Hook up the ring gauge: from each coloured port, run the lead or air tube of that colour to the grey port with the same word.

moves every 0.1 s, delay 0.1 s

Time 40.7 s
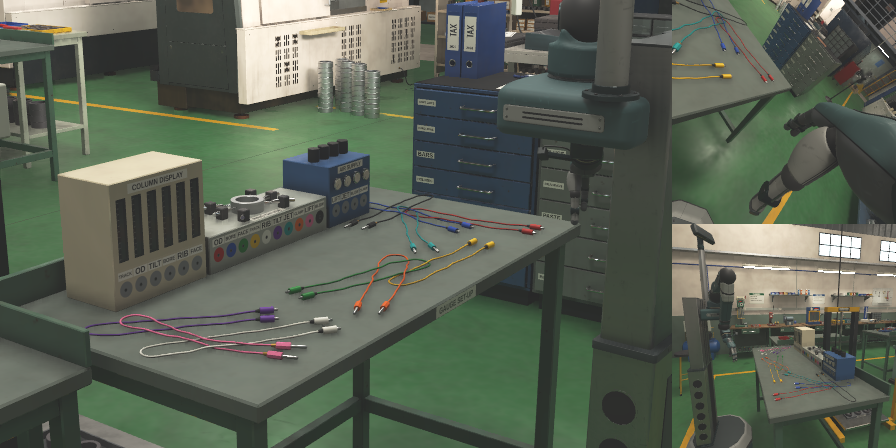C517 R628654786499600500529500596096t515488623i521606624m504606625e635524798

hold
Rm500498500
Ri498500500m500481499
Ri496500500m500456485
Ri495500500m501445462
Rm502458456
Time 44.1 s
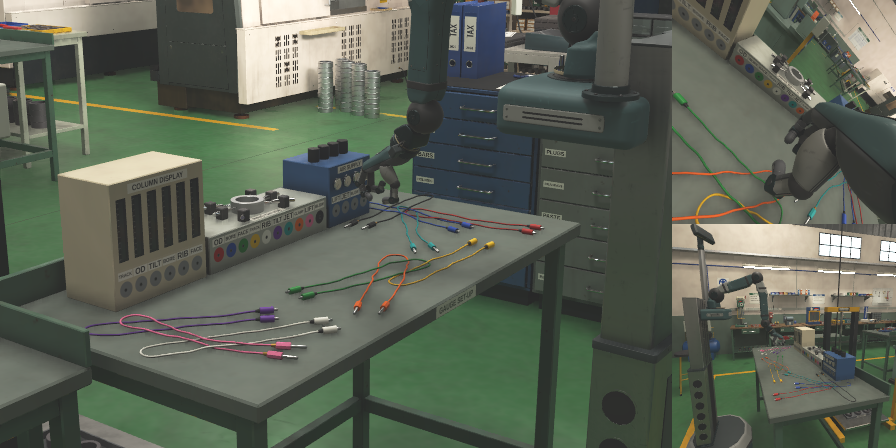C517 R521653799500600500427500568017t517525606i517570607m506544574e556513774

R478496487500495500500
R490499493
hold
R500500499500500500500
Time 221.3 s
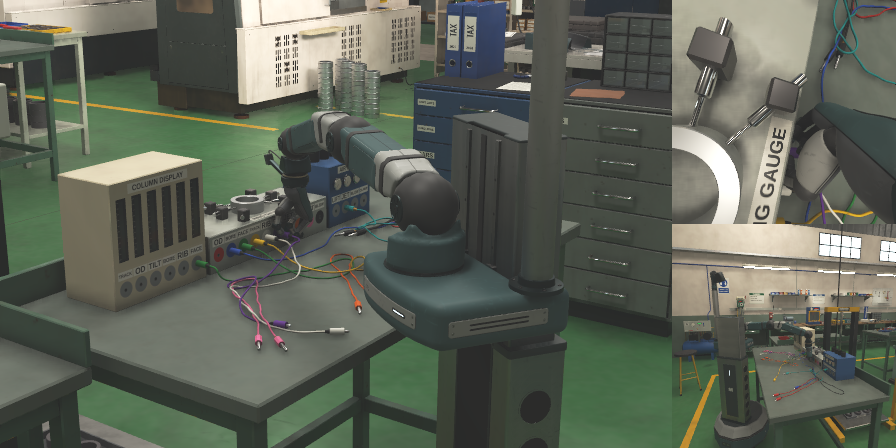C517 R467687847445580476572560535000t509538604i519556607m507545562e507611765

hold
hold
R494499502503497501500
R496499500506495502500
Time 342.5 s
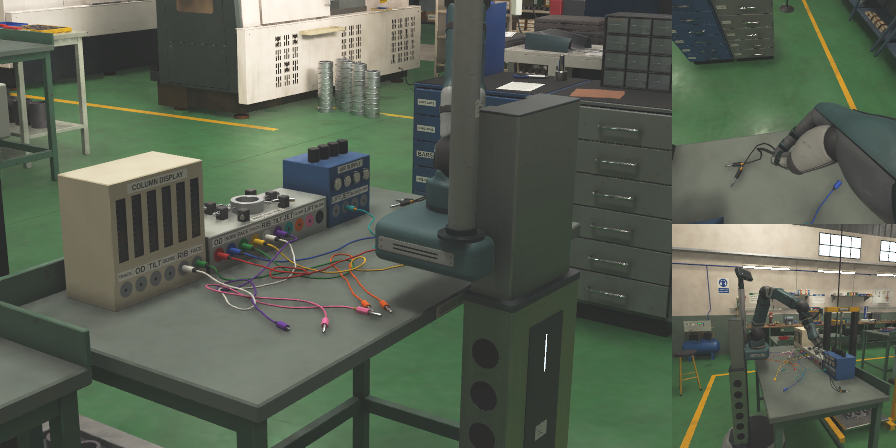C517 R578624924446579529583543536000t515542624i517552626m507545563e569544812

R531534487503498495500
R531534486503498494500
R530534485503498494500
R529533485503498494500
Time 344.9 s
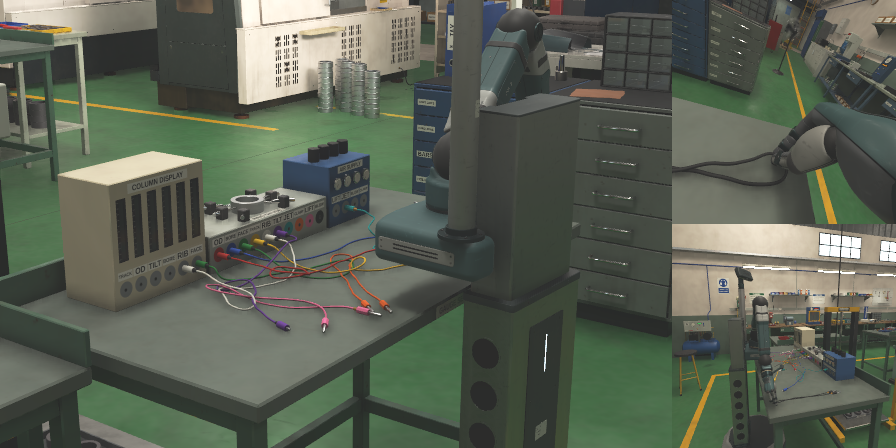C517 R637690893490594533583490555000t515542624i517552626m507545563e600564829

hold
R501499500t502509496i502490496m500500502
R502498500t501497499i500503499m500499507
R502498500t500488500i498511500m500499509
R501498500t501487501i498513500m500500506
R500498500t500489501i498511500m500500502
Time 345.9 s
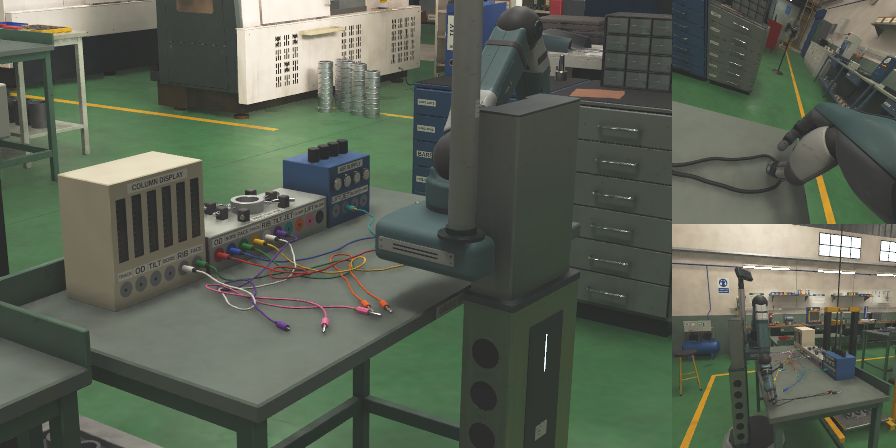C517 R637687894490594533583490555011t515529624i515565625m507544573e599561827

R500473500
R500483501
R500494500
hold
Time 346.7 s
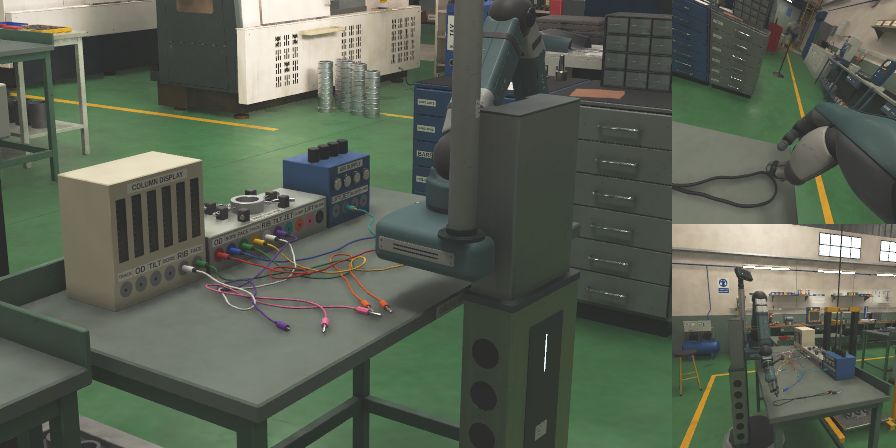C517 R634676896488594533582490556010t515529624i515565625m506544574e594555822

R465499532504494502500
R461499532504494503500
R459499531505495504500
R457499530505494504500
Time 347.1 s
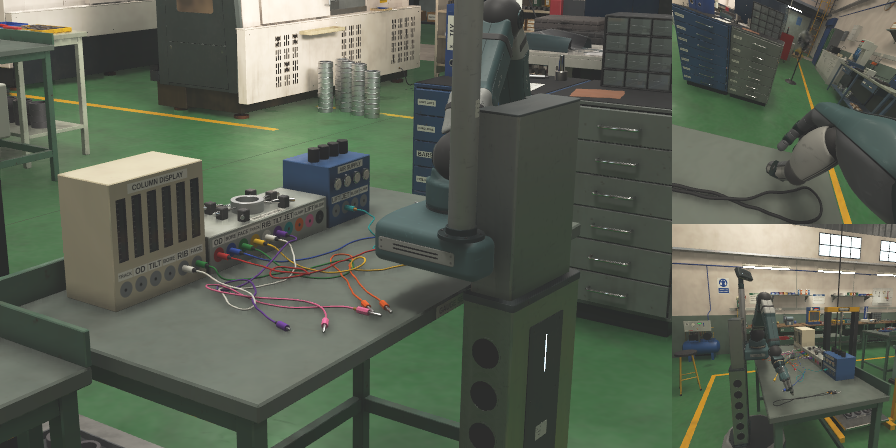C517 R619675910482591538578490562010t515529624i515565625m506544574e589557827

R456499528504494503500
R455499526504494504500
R454499524504494504500
R454499523504494504500
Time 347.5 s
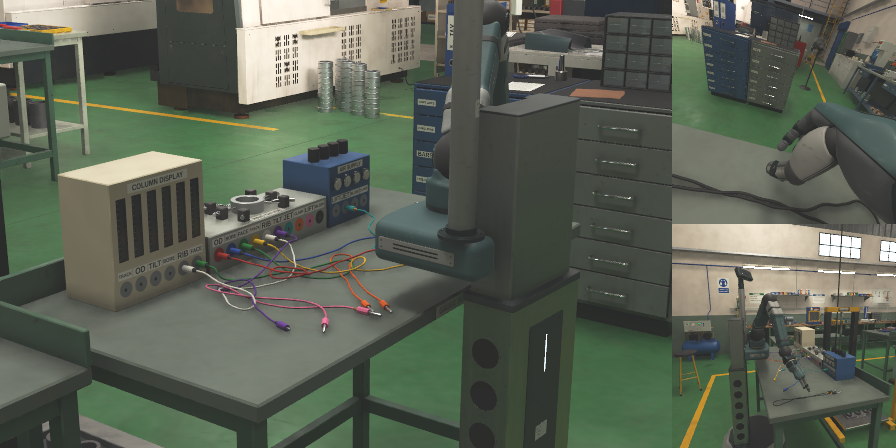C517 R601675921474587541573490568010t515529624i515565625m506544574e582559833

R453499521504494504500
R452499519503494505500
R451500517503494505500
R455507514503495504500
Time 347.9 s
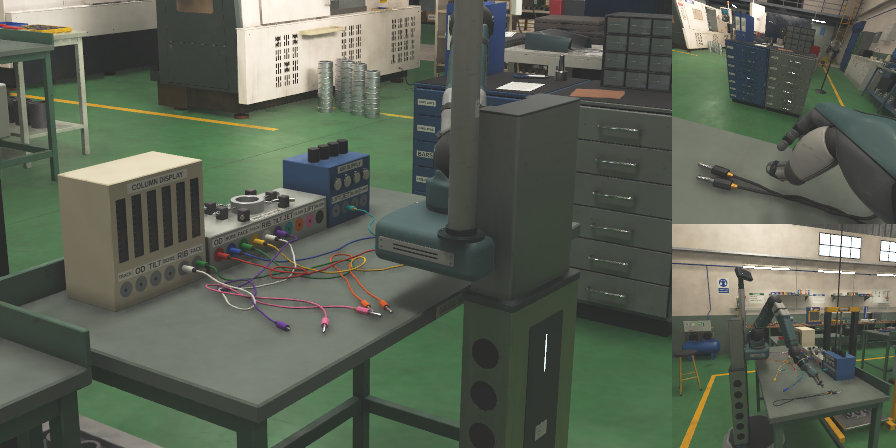C517 R581674930465584543568491573010t515529624i515565625m506544574e575561837

R461514511502495504500
R474521507
R487524503501499501500
R495516501
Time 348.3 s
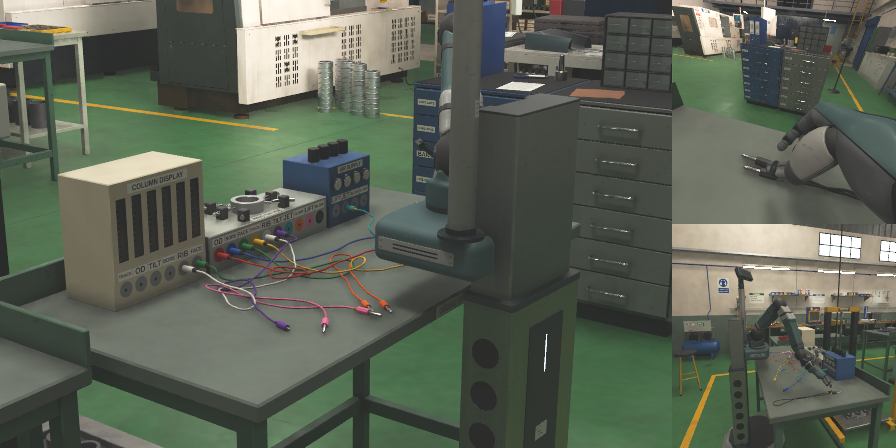C517 R567681934459581542564492577010t515529624i515565625m506544574e569566843

hold
R500500500500500500500
hold
R500501500
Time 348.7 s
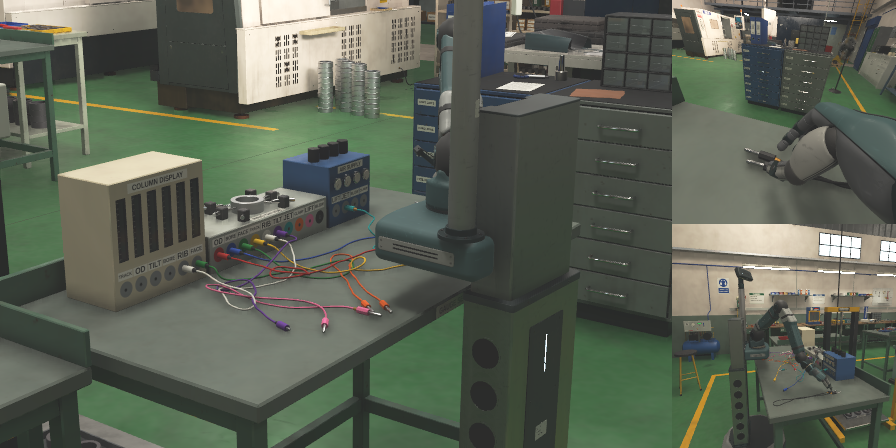C517 R566684934459581543564492577010t515529624i515565625m506544574e569569845

R498508498
R497515496
R498518497
R499516499
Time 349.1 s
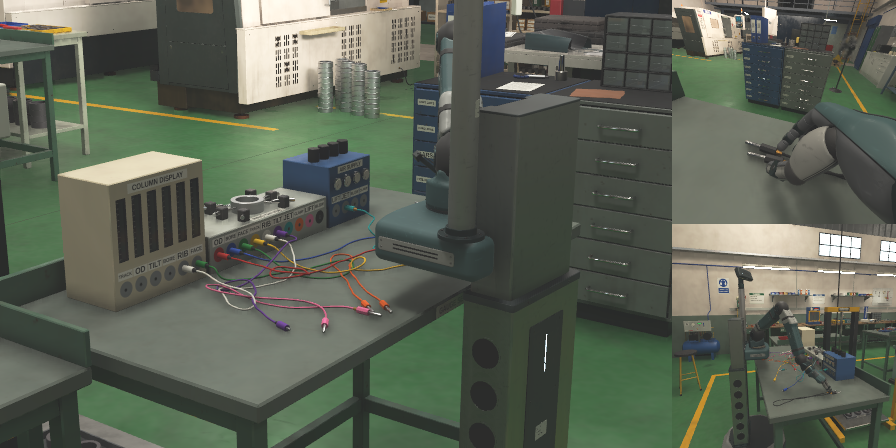C517 R565688933459581542563492577010t515529624i515565625m506544574e569571847

R499510499
Ri499501500
Rt498498500
R500504501t497497500
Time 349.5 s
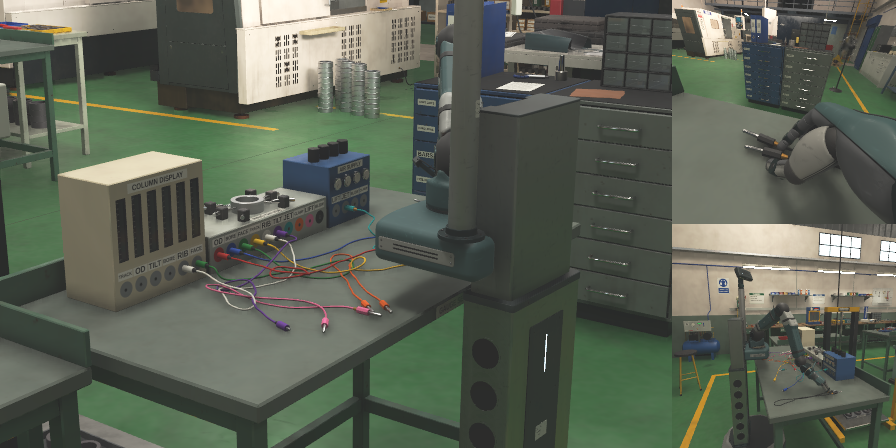C517 R565691933458580543563492577008t518531624i515565625m506544574e569574849

Rt496496501
Rt497501501i501496500
Ri500496500
Rt497502500i500496500
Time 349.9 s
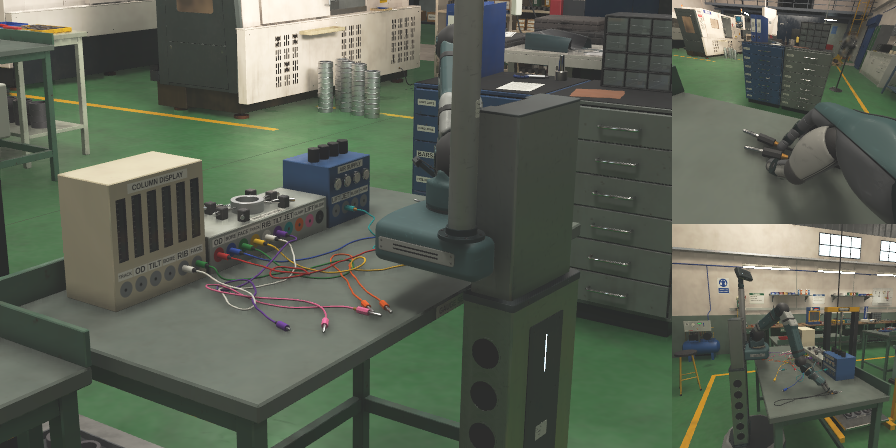C517 R565691933458580543563492577007t517532624i516563625m506544574e569574849

Rt497503500i500496500
R501504501500500499500t497503500i500496500
R502504501i500499500
Rt498501499i501496498
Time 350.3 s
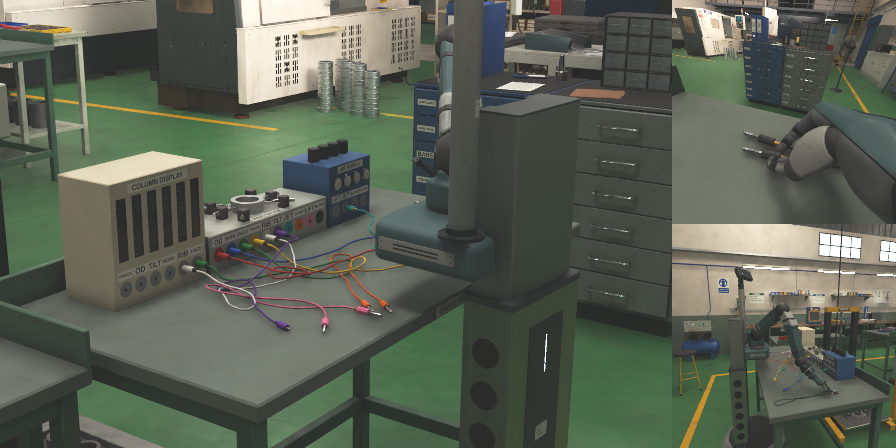C517 R565691933458580543563492577002t518535624i515560626m506544574e568574849

Rt498506498i502491497m500500497
Rt498511496i502488496
hold
Rm501500497
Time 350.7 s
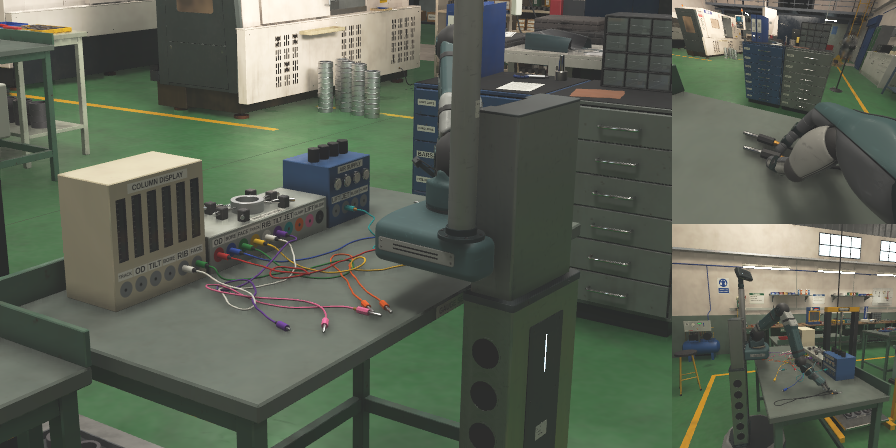C517 R565691933459580543563492577001t519535624i516558625m506544571e569574849

hold
Rm500500497
R501501500m500500497
R499489497500500500500
R496477492500499500500m500500497
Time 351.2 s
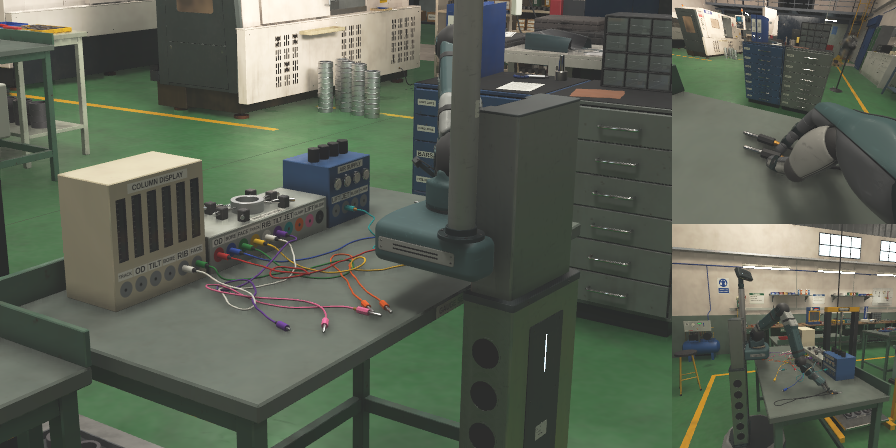C517 R565691933459581542563492577001t518535624i516558625m506544567e569574849

R489474478500498500500t499509497i501492497m500500497
R483481465500497500500t499505499i500496499m500500497
R484498466500497500500m500501498
R488513475500498500500t500506498i501495498
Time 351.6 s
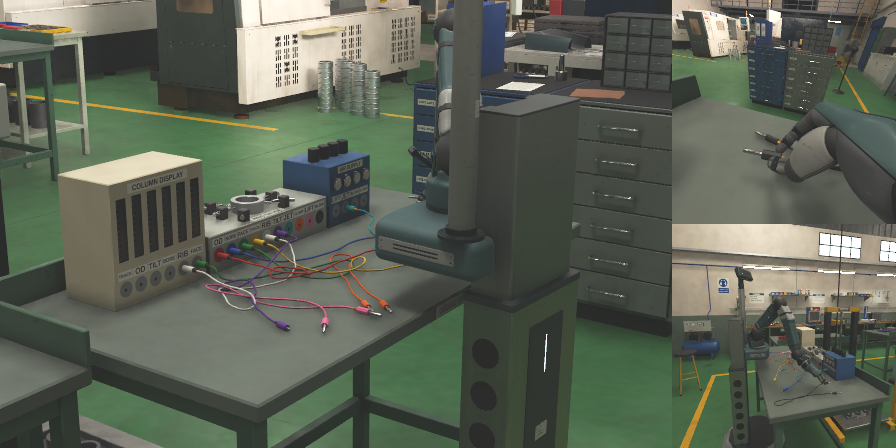C517 R560682922457580542561491579002t516535624i516558625m507544564e567564841

R492522486t501505499i501495499
R496522495500499500500t501504499i501496499m500500501
R499513499
R500505500t500505499i500495499
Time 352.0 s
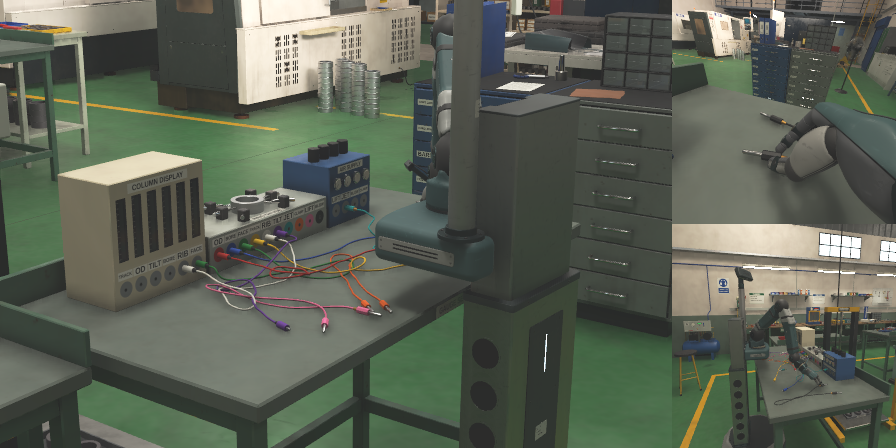C517 R558690917457580541559491580002t517534624i516559625m507545564e565568844

hold
hold
Rt501504499i501496499
Rt500501500i500499500
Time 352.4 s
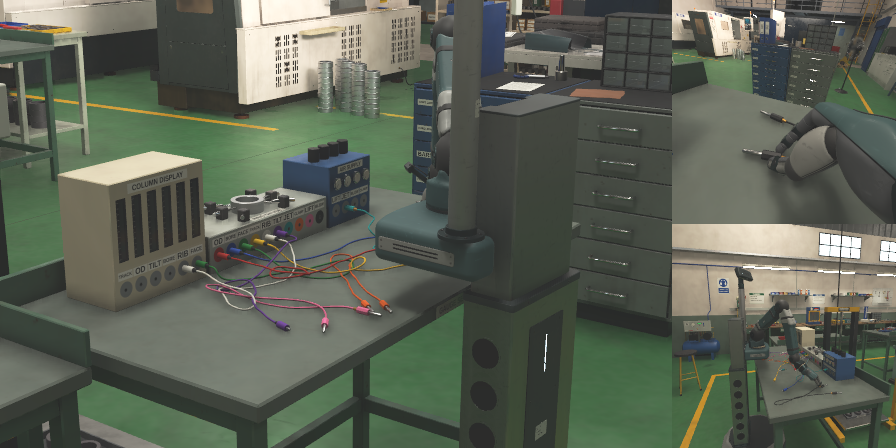C517 R558691917457580541559491580002t517535624i516559626m507545564e565569845

R500499500t500499500i500501500
Rt500497500i500503500
R500499500t500495500i500505500
R501497500t499491500i499509500m500500502
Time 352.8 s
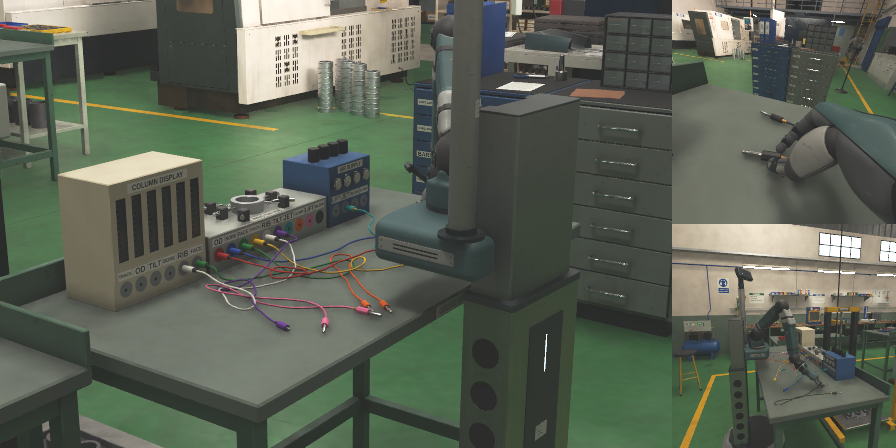C517 R558690917457580541559491580005t517533624i516561626m507545564e565568845

R501488500t499493500i499507500m500497505
R500480499t499496500m500499504
R500476499
R500477500m500500502
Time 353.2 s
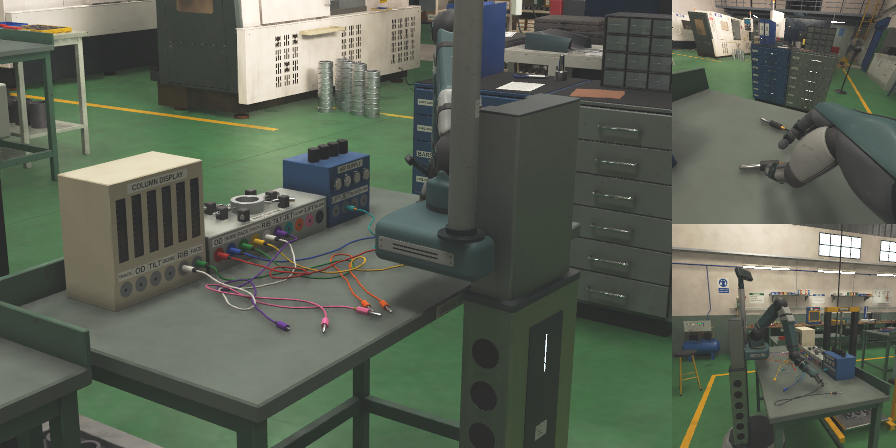C517 R558684917457580541559491580015t516525624i515569626m507543569e565565842

R500486500m500500502
hold
Rm500500502
Rm500500502
hold
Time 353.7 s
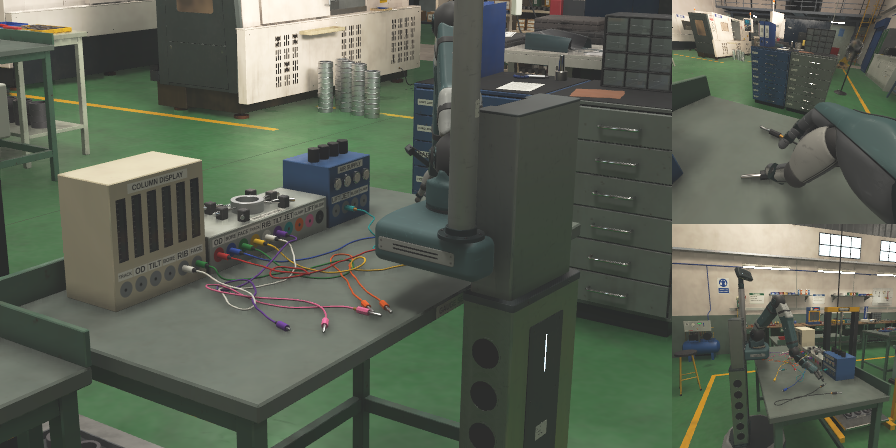C517 R558679917457580541559491580016t515525624i515569626m507543571e565560837

Rt500496501i500505501
Rt499485502i499517501m499500501
Rt500472501i500529500m499500502
Rt500468498i501530497
Rt500477496
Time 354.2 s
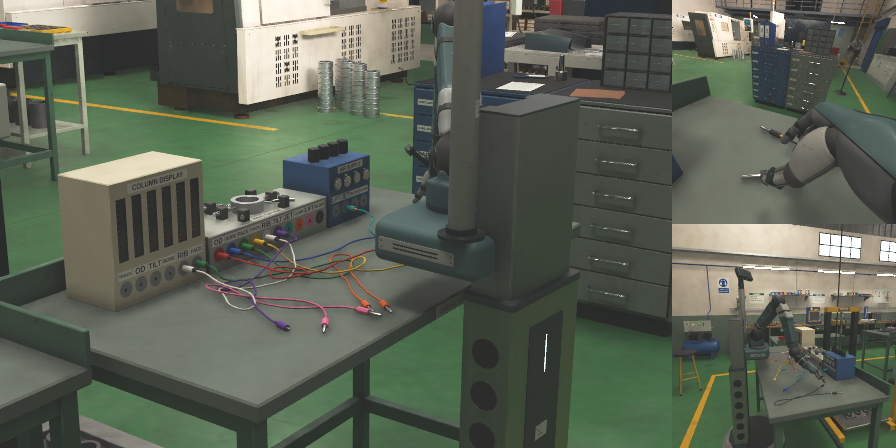C517 R558679917457580541559491580038t515511627i514586627m506543573e565560837

Rt500488497
Ri500503499
hold
hold
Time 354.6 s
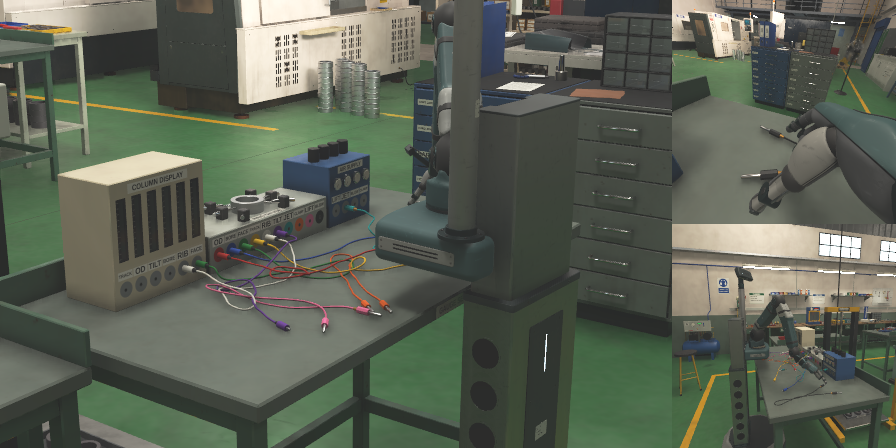C517 R558679917457580541559491580071t515488623i516605624m506543574e565560837

R497502502495497497500t500505501i500494501
R494505503490494494500t500511501i500489501
R494506503489493493500t500514501i500487501
R495506502490493494500t500512497i500487493
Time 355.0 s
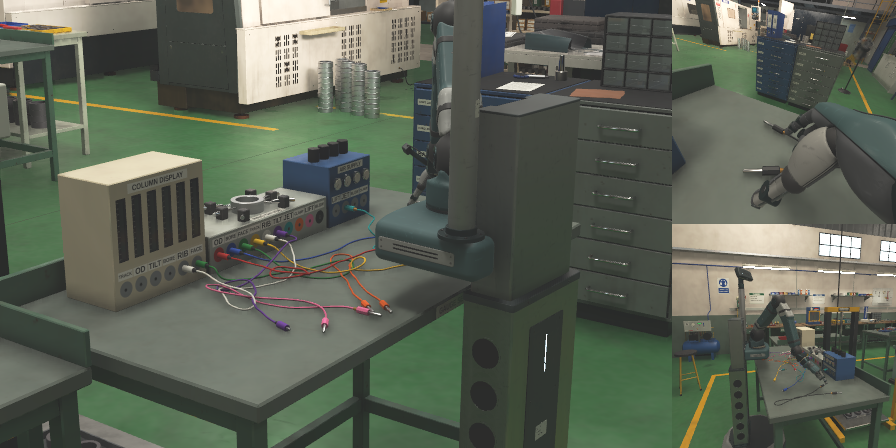C517 R556681917459586531554496584059t515496624i516597625m506543574e565560837

R497504501494495496500t500511492i500487487
R498501501t500513484i500488484
Rt501510486i501490489
Rt501511490i501490495
